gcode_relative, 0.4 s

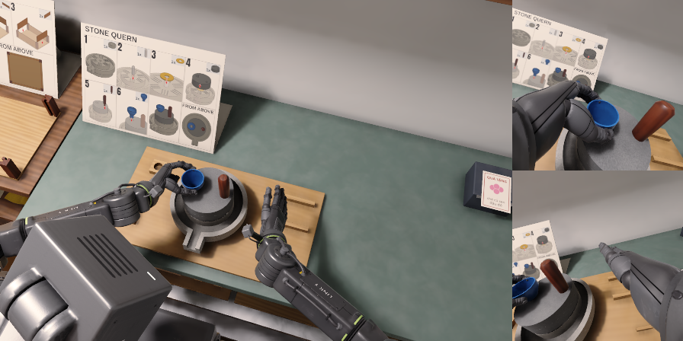R 491 -82 177, 34 72 -60, 90 -43 0, 25, tips 47 87 63, 23 120 81, 4 129 86, -15 122 82, -34 103 72. L 535 88 163, 35 -75 -55, -91 -42 0, 49, tips 13 -8 105, 20 -71 106, 5 -70 105, -8 -36 47, -18 -35 43. Base. Camera -14 -215 1219, 50 13 -85, 28 -96 2

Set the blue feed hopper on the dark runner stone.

T1 G91 G1 X0.0 Y0.0 Z0.0 A0.0 B0.0 C0.0 S24.4
T2 G91 G1 X-0.3 Y0.0 Z-0.2 A0.0 B0.0 C0.0 S52.8
T2 M100 (thumb) -0.4 14.8 1.4
T2 M100 (index) 0.7 -6.9 0.1
T2 M100 (middle) 0.0 -8.4 1.3
